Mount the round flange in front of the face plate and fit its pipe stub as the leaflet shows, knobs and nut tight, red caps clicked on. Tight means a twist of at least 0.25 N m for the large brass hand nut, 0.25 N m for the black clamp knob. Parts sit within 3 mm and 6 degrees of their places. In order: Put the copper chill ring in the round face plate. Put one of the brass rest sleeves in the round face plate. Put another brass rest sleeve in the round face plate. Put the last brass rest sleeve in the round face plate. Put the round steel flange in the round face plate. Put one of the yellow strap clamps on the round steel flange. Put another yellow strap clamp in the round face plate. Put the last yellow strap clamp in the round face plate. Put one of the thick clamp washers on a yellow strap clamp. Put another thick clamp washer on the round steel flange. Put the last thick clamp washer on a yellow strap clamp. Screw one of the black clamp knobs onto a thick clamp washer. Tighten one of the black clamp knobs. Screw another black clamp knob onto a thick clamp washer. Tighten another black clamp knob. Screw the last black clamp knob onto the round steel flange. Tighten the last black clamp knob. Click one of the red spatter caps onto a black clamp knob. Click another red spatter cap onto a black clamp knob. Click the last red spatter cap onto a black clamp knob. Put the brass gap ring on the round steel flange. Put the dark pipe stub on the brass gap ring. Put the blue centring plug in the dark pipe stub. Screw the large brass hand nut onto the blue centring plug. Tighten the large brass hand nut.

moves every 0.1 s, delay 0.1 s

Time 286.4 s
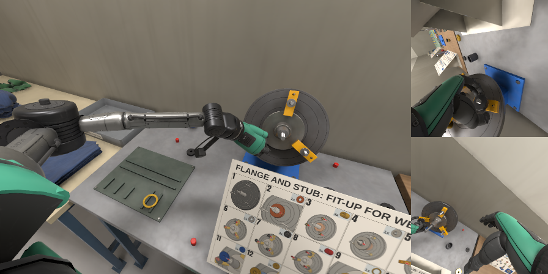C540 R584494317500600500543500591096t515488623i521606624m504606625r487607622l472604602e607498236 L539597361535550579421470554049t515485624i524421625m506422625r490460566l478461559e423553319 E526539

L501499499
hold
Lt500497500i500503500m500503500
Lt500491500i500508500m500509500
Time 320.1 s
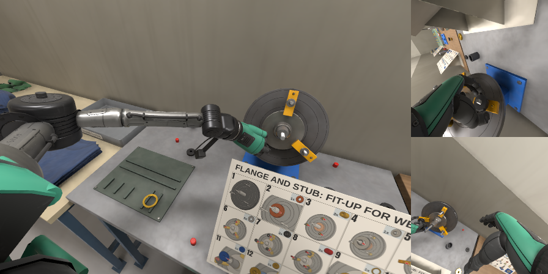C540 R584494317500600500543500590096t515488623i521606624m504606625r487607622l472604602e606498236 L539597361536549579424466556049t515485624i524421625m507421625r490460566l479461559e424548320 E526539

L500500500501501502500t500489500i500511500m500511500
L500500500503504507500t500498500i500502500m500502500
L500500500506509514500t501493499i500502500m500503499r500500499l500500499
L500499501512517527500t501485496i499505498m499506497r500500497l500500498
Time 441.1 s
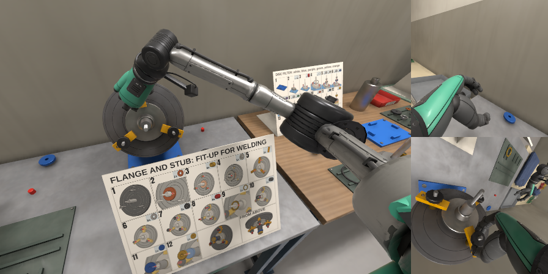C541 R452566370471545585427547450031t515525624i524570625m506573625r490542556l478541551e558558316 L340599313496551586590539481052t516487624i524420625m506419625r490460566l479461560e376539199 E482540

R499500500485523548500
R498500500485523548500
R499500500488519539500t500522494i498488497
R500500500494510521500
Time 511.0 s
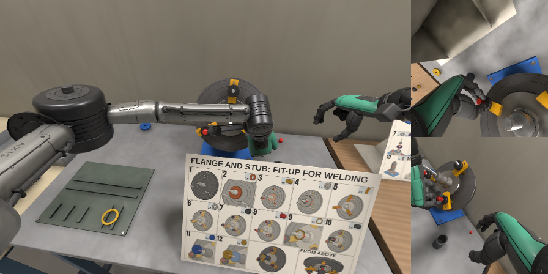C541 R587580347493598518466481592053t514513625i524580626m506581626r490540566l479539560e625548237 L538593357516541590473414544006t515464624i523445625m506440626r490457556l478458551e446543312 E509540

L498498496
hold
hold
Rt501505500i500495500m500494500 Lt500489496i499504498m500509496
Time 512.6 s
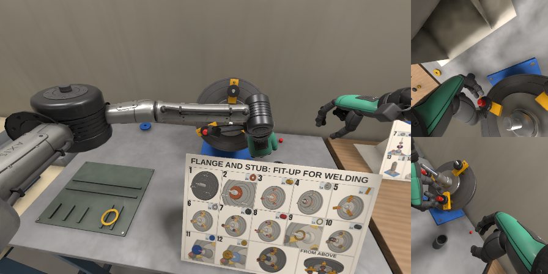C541 R587580347493598518466481592033t515523625i524571625m506571625r490540566l479539560e625548237 L538592356516541590473414544030t515476624i523431625m507431625r490459564l479462557e445543312 E509540

R515502498498507500500 L494484490499499499500r500500502l500500501
R529506497498512500500 L488470490497497499500r500501501l500500502e488484501
R541512496497515499500 L482459496495496499500r500501501e484479500
R548517495497516499500 L479452503493495499500e483478499
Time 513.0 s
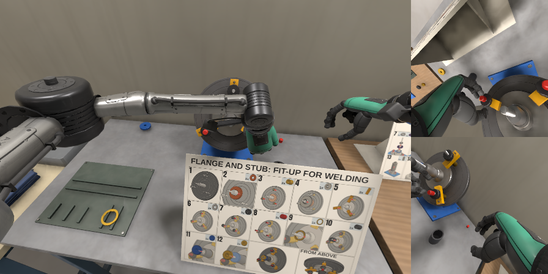C541 R598583346496599515481484597033t515523625i524571625m506571625r490540566l479539560e626547234 L533582353513544589470416546030t515476624i523431625m507431625r490459566l479461559e441537312 E509540

R549520495497516500500 L478450506492494499500
R549522495496516500500 L476452507492494499500
R550520496496516500500 L473453508493494498500
R550520496496516500500 L467459509493494497500
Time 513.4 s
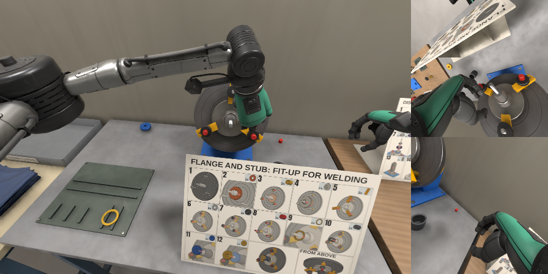C541 R619592344499599510504490599033t515523625i524571625m506571625r490540566l479539560e627546230 L523562355508553584464423552030t515476624i523431625m507431625r490460566l479461560e434530311 E509540

R549521495495516500500 L460469510495494496500
R547520495495516501500 L454484510497494495500
R544518496496514501500 L451502511499495493500e454509485
R538515497497511500500e499502507 L451517511501496493500e452514480
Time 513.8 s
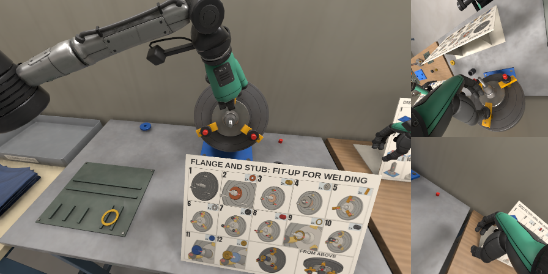C541 R639600342499600504526496597033t515523625i524571625m506571625r490540566l479539560e626548232 L505555359506557582454428553030t515476624i523431625m507431625r490460566l479461560e419530307 E509540

R529512497498507499500 L454527509503497494500e454517477
R519505498499504499500 L457530508504498493500
R508505498 L459535507504498493500
L461534508504498494500
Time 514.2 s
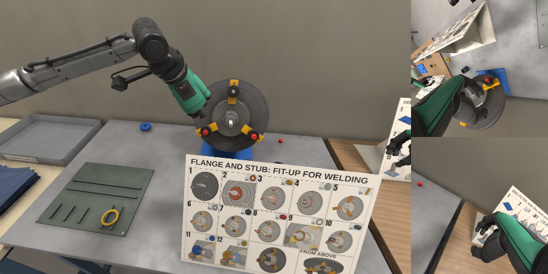C541 R648604341500600502533499595033t515523625i524571625m506571625r490540566l479539560e626548234 L486567363509552585445431547030t515476624i523431625m507431625r490460566l479461560e400538296 E509540

L463531508504498495500
L468526506503499495500
L475518505502499496500
L484510503
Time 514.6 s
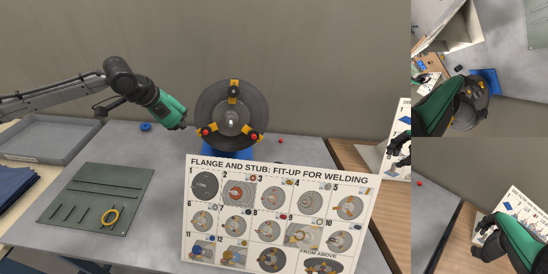C541 R648604341500600502533498595033t515523625i524571625m506571625r490540566l479539560e626548234 L473578366510547588440433543030t515476624i523431625m507431625r490460566l479461560e390542286 E509540

L493503501
hold
L500500500
hold
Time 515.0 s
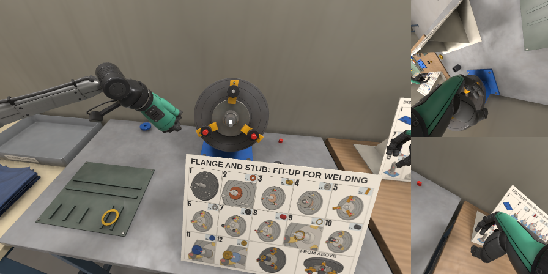C541 R648604341500600502533498595033t515523625i524571625m506571625r490540566l479539560e626548234 L471579366510547588439433543030t515476624i523431625m507431625r490460566l479461560e389542284 E509540

B499498504
B497494517
B495487534
L501498498501500500500 B493481550
R502500499 B492477560
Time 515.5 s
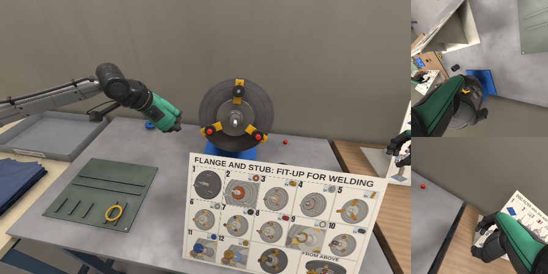C541 R648603340500600502533498595033t515523625i524571625m506571625r490540566l479539560e628548235 L471580366510547588439433543030t515476624i523431625m507431625r490460566l479461560e390542281 E509540

B491475566
L501500500 B491475565
B492478559
B494483546
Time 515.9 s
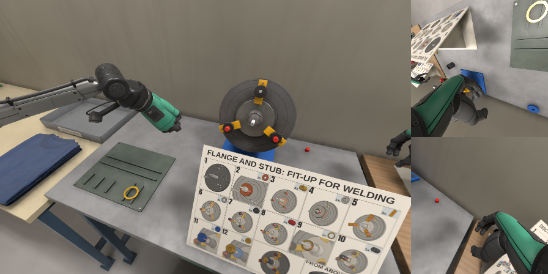C541 R648604341500600502533498595033t515523625i524571625m506571625r490540566l479539560e627548236 L471579366510546588439433542030t515476624i523431625m507431625r490460566l479461560e388542282 E509540

B496489530
B498495514
B496496515
L498500501 B492492528
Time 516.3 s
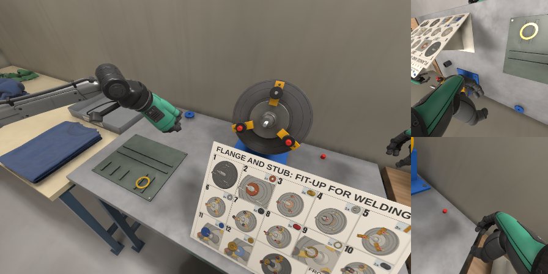C541 R648604341500600502533498594033t515523625i524571625m506571625r490540566l479539560e626548234 L471579366510546588439433542030t515476624i523431625m507431625r490460566l479461560e388542283 E509540

B489487546
B486483557
B484480565
B484480566
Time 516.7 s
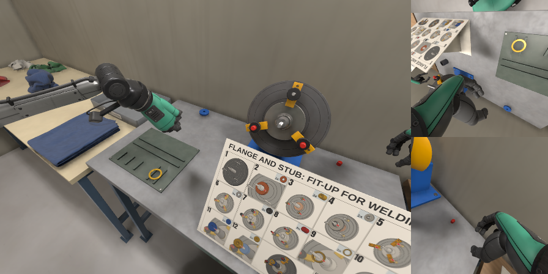C541 R648603341500600502533498595033t515523625i524571625m506571625r490540566l479539560e627548236 L471579366510547588439433542030t515476624i523431625m507431625r490460566l479461560e389542280 E509540

B486482562
B488485551
B491489535
B495495517
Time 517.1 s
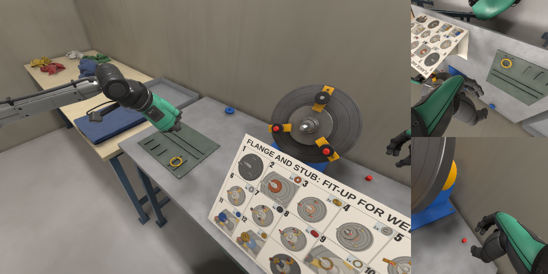C541 R648604341500600502533498595033t515523625i524571625m506571625r490540566l479539560e626548235 L471579366510546588439433542030t515476624i523431625m507431625r490460566l479461560e389542283 E509540

hold
hold
hold
hold
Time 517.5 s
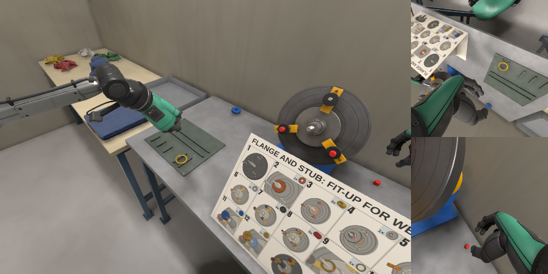C541 R648603341500600502533498595033t515523625i524571625m506571625r490540566l479539560e626548234 L471579366510546588439433542030t515476624i523431625m507431625r490460566l479461560e389542284 E509540

hold
E498500
E483500
E454500
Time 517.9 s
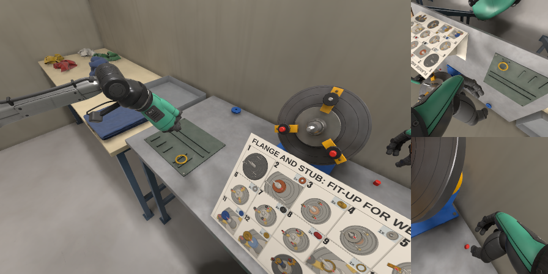C541 R648604341500600502532498595033t515523625i524571625m506571625r490540566l479539560e626548234 L471579366510546588439433542030t515476624i523431625m507431625r490460566l479461560e389542284 E509540

E420500
E393500
E383500
E393500
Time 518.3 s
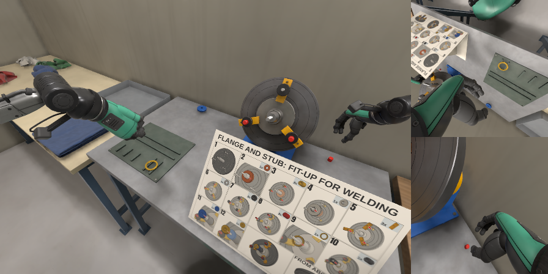C541 R604604382500600502500498600033t515523625i524571625m506571625r490540566l479539560e618548274 L428579349481546587429433521030t515476624i523431625m507431625r490460566l479461560e377542245 E490540

E421500
hold
hold
hold
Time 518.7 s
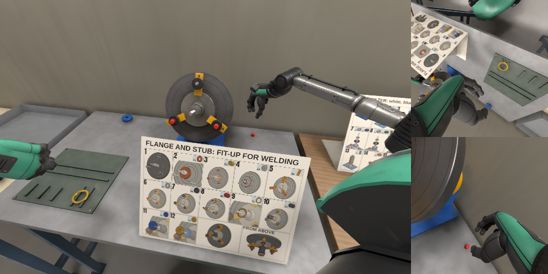C541 R549604407499600501468498595033t515523625i524571625m506571625r490540566l479539560e597548309 L393579320454546576426433496030t515476624i523431625m507431625r490460566l479461560e378542204 E472540

hold
hold
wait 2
R502510502500501500500
R504521504499502500500
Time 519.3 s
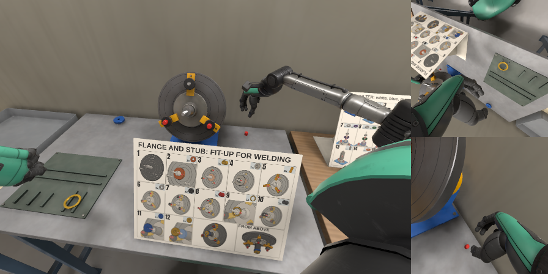C541 R546604408499600502467498594033t515523625i524571625m506571625r490540566l479539560e596549311 L392579318453546575426433496030t515476624i523431625m507431625r490460566l479461560e378542203 E471540

R507533506499502500500
R509539508499503500500
R512540511499505499500
R513534513499506499500
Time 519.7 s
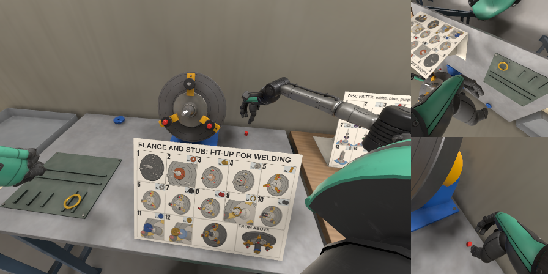C541 R550618411499600499471500596033t515523625i524571625m506571625r490540566l479539560e591555313 L392579318453546575426433496030t515476624i523431625m507431625r490460566l479461560e378542203 E471540

R510526510500505499500
R506520505500504499500
R503515502
R501511500
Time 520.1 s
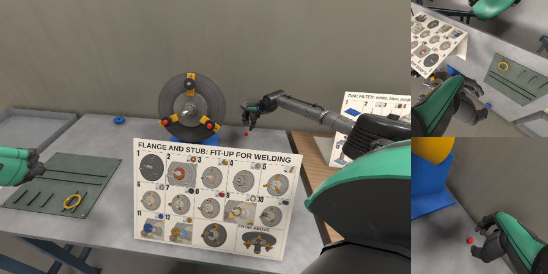C541 R553629414500600498477502597033t515523625i524571625m506571625r490540566l479539560e586559314 L392579318453546575426433496030t515476624i523431625m507431625r490460566l479461560e378542203 E471540

R500505500
R500502500
hold
R500500500
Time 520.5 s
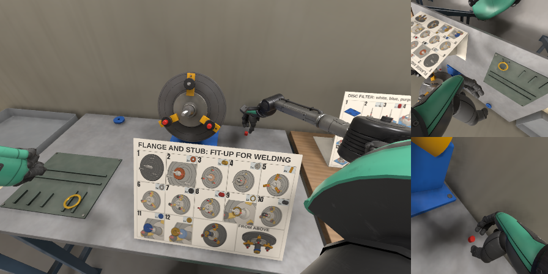C541 R554631414500600499477501597033t515523625i524571625m506571625r490540566l479539560e586560315 L392579318453546575426433496030t515476624i523431625m507431625r490460566l479461560e378542203 E471540

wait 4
R499500500
hold
hold
hold
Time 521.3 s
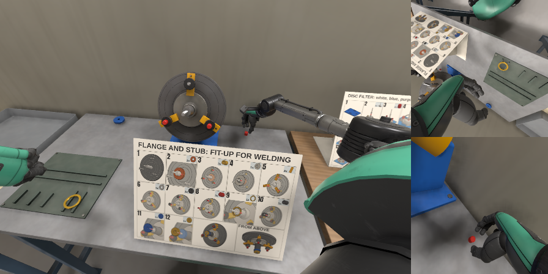C541 R553631414500600499477501597033t515523625i524571625m506571625r490540566l479539560e585560315 L392579318453546575426433496030t515476624i523431625m507431625r490460566l479461560e378542203 E471540

R498505503t500506500i500495500m500495500
R496511505501501499500
R497516504t500505500i500495500m500495500
R499517501t500505500i500495500m500495500
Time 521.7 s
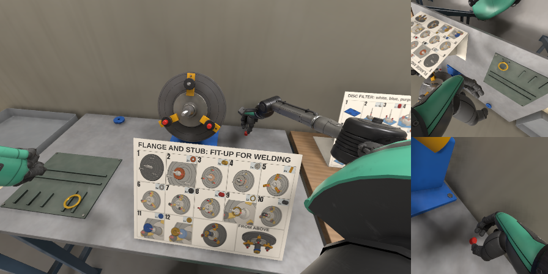C541 R552635416501600499478501598022t515528625i524566625m506566625r490540566l479539560e582562316 L392579318453546575426433496030t515476624i523431625m507431625r490460566l479461560e378542203 E471540

R500513500t500504500i500495500m500495500
R500506500t500504500i500494500m500495500
R501501500t500505500i500494500m500495500
Rt500505500i500494500m500495500
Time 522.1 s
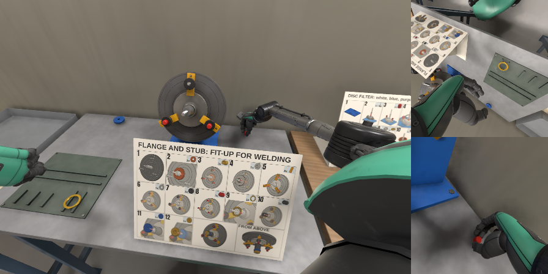C541 R552639416501600500478501598013t515532625i524560626m506561626r490540566l479539560e580563316 L392579318453546575426433496030t515476624i523431625m507431625r490460566l479461560e378542203 E471540

Rt500500499i500494500m500500499
Ri500494500
Rt500506499i499498499m500496499
Rt501511498i499499499m500493499r500500498l500500498
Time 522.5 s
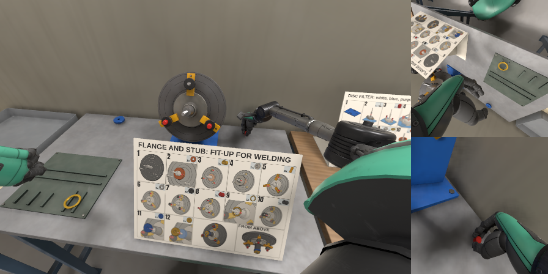C541 R552639416501600500478501598009t515533624i524553626m506560625r490540566l479539560e580563316 L392579318453546575426433496030t515476624i523431625m507431625r490460566l479461560e378542203 E471540

R500498499t501512497i499499498r500500497l501500497
R499489499501499500500m500494497r500500497
R499478498502498499500i499497499m500493497r500500497l501501497
R496464490504495496500t499508498r500500497
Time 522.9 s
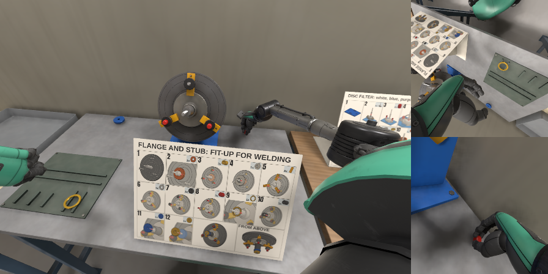C541 R552634416502600501477499597007t516535624i524554625m507560626r490540563l479540556e583561315 L392579318453546575426433496030t515476624i523431625m507431625r490460566l479461560e378542203 E471540

R492456480506493494500r500500497l500500498
R488453471507492494500t500510497m499492496r500500497l500500498
R485454465507492494500t500512496i499496498m499492496l500500498
R483457462506492493500t500513496m499491496r500501497l500501498
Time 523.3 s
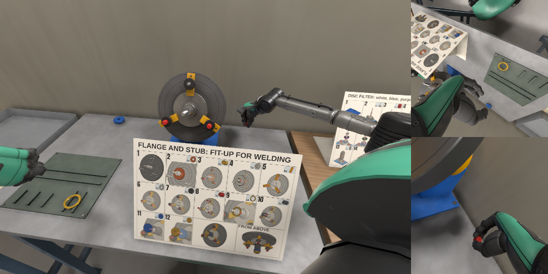C541 R548616406510599512466492594007t516535625i523554625m506560626r490540559l479540553e598551308 L392579318453546575426433496030t515476624i523431625m507431625r490460566l479461560e378542203 E471540

R483459461506493493500l500501498
R482460460506493494500
R481461460506493494500r499501499l500501499
R479461461507491493500
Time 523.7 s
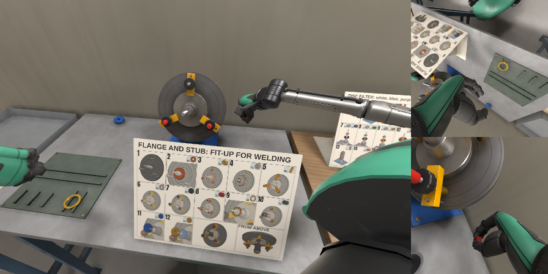C541 R541599390518596523456486589006t516535625i523553625m506560626r490541557l478541551e606540301 L392579318453546575426433496030t515476624i523431625m507431625r490460566l479461560e378542203 E471540

R476462463508490491500
R472464467509489490500r500502499
R469466472510487490500
R468470479510486490500
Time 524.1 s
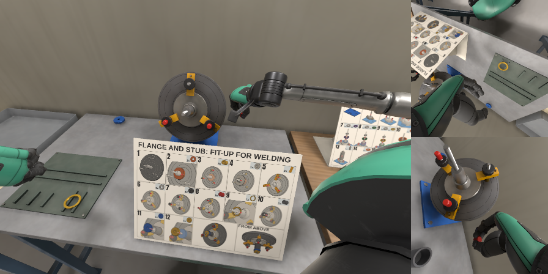C541 R530583377525588540440482578006t516535625i523553625m506560626r490543556l478542551e608536299 L392579318453546575426433496030t515476624i523431625m507431625r490460566l479461560e378542203 E471540

R469474484511487490500
R469478489511487490500
R469480493510486489500t499509497i500499500m500493497e488513515
R469483496510486489500
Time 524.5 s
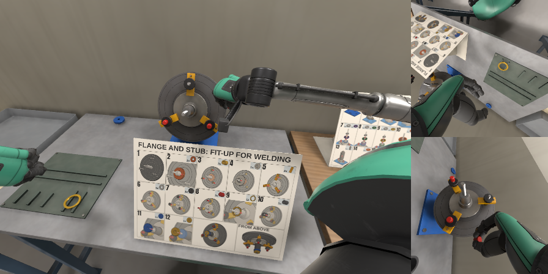C541 R517573372528577558423481562007t516535625i523554625m506560626r490543556l478542551e604541304 L392579318453546575426433496030t515476624i523431625m507431625r490460566l479461560e378542203 E471540

R469485499511486490500
R469488500510486490500m500492497
R470488502510486490500t499510497i499498499
R470488503510486490500t499511497i499497499
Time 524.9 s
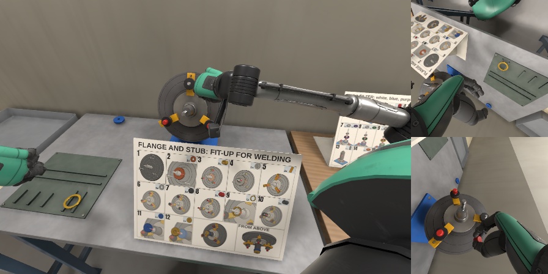C541 R504567373525563574410486542007t515535624i524554625m506560626r490543556l478542551e597546310 L392579318453546575426433496030t515476624i523431625m507431625r490460566l479461560e378542203 E471540

R470489504511486490500t499512496m500490496
R471490505511487491500
R473490506510487491500
R477492507508489492500
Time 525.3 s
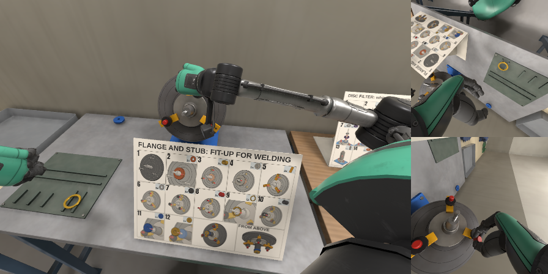C541 R493562375518550585403494525007t515535624i523554625m507560626r490543556l478542551e591549314 L392579318453546575426433496030t515476624i523431625m507431625r490460566l479461560e378542203 E471540

R482495508506491494500
R490500509504494497500
R496502509502497498500t500511497i500498499m499491496
R500502506t499508498i500499500m499492497
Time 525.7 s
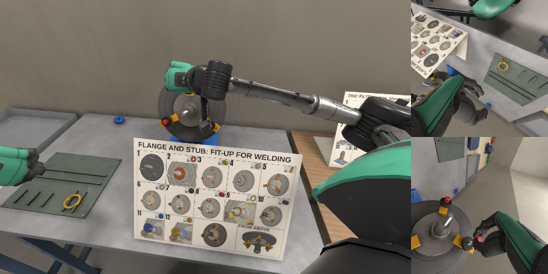C541 R486561379512542590401500513007t515535624i523554625m507560626r490543556l478542551e586551317 L392579318453546575426433496030t515476624i523431625m507431625r490460566l479461560e378542203 E471540

Rm499491496
R500500501
hold
hold
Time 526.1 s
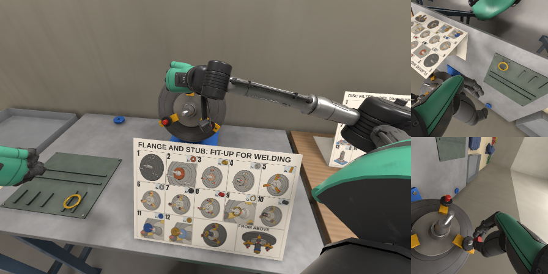C541 R486561380512542590401501513007t515535625i524554625m506560626r490543556l478542551e586551318 L392579318453546575426433496030t515476624i523431625m507431625r490460566l479461560e378542203 E471540

hold
R501502503
R503505507501499500500
R503505508
R503504507
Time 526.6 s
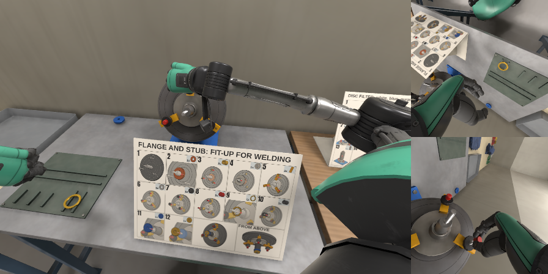C541 R487563383511541591401500512007t515535625i524554625m506560626r490543556l478542551e586551317 L392579318453546575426433496030t515476624i523431625m507431625r490460566l479461560e378542203 E471540

R501503506
R501503506
R500502505
R501501504
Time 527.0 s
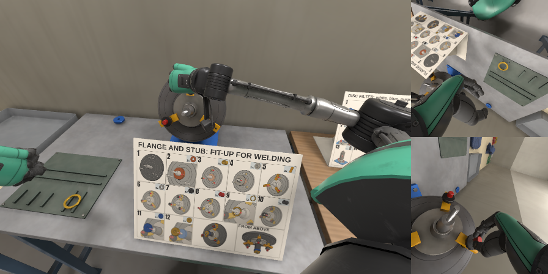C541 R487564385511541591401500512007t515535625i524554625m506560626r490543556l478542551e586552317 L392579318453546575426433496030t515476624i523431625m507431625r490460566l479461560e378542203 E471540

R501501503
hold
Rt500509497
hold
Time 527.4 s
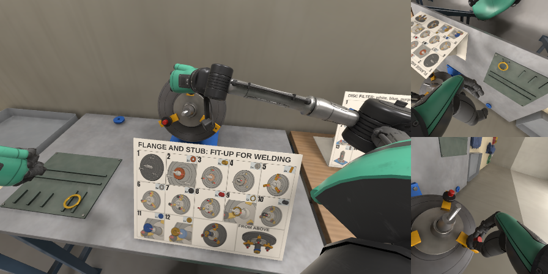C541 R487564386511541591401500512007t515535625i524554625m506560626r490543556l478542551e586552317 L392579318453546575426433496030t515476624i523431625m507431625r490460566l479461560e378542203 E471540

hold
R500501503t500513496i499497499m499490496r500500501
R501502506t501517495i499496498m499488495
R501503507t501517494
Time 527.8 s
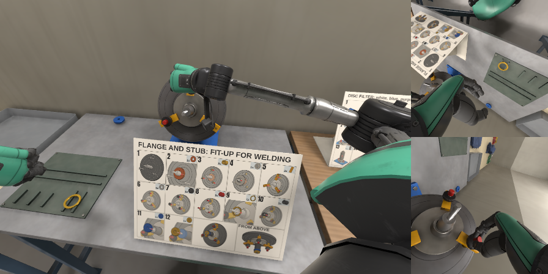C541 R487565387511541591401500512006t516535625i523553625m506560626r490543556l478542551e586552317 L392579318453546575426433496030t515476624i523431625m507431625r490460566l479461560e378542203 E471540

R501503508t501518493i499496498m500488494r500500499
R501504508t500520493i499495498m500487494
Rt500522492i499494498m499486494
Rt500523491m499486494
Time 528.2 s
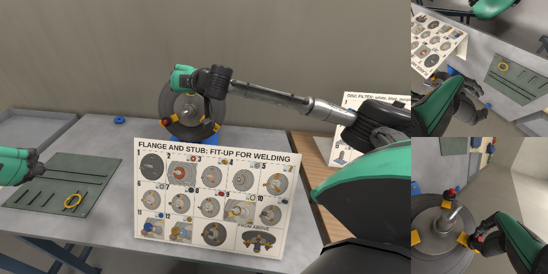C541 R487565388511541591401500512005t516536624i524552624m506559625r490543556l478542551e586552318 L392579318453546575426433495030t515476624i523431625m507431625r490460566l479461560e378542204 E471540

R501502505
R500500501
R500498497
R500498497
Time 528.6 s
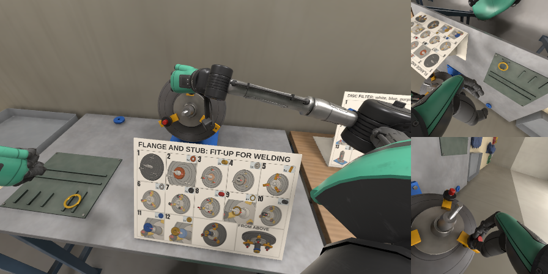C541 R488565387511541591401501512004t517537624i524552625m506560626r490543556l478542551e586552317 L392579318453546575426433496030t515476624i523431625m507431625r490460566l479461560e378542203 E471540

R499498497t498519493i499497498m499486493
Rt498515495i499498499m500488494
R499498497i499498499m500488494
Rt498518493i499497499m500487493
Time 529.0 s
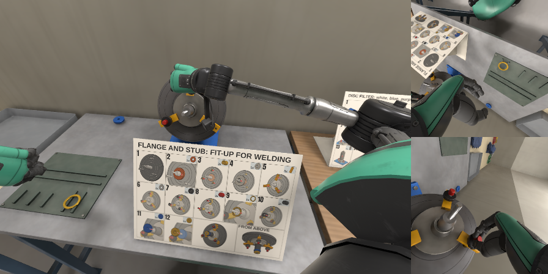C541 R488565387511541590401500512005t516536624i524553625m506560626r490543556l478542551e586552317 L392579318453547575426433496030t515476624i523431625m507431625r490460566l479461560e378542203 E471540

Rt498520492i499495498m499485493
Rt499516494i499496499m499489495
Rt499505499i500499500m500496499
Rt500499500i500501500m501500500
Rt500498500i500502500m501501500
Rt500498500i500503500m500502500
Rt500498500i500503500m500502500
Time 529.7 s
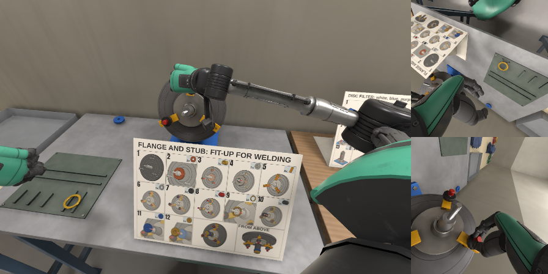C541 R487565386511541591401500512010t517533625i524554625m506562627r490543556l478542551e586552317 L392579318453546575426433496030t515476624i523431625m507431625r490460566l479461560e378542203 E471540

Rt500495499i500507500m500505499r500499501l500499501
Rt499491499i500513500m500509499r500499502l500500503
Rm500506499r500498506l501498505
Rt499496500r500499504l500499503
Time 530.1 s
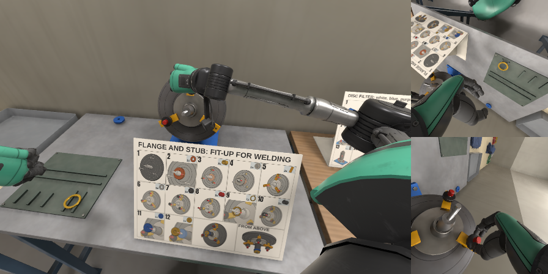C541 R487564386511541591401500512025t516527624i524565625m506569626r490542558l478541553e586552317 L392579318453546575426433496030t515476624i523431625m507431625r490460566l479461560e378542203 E471540

Rl501498503
Rr500498503l501498503
R500499498500500501500r500498503l501499503
R501493488499500502500r500499503
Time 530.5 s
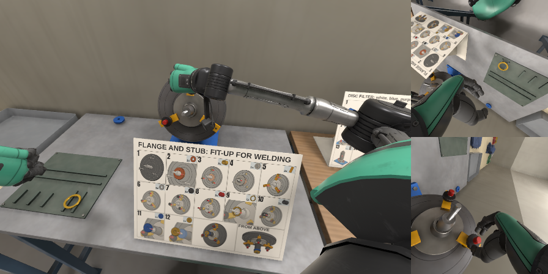C541 R487564386511541591401500512030t515524624i524569625m506570625r490539563l479538558e586552317 L392579318453546575426433496030t515476624i523431625m507431625r490460566l479461560e378542203 E471540

R505487479497500504500m500499500
R518482481494500509500r500501501l500500501
R531481488491499512500r500501501
R542481496489499514500
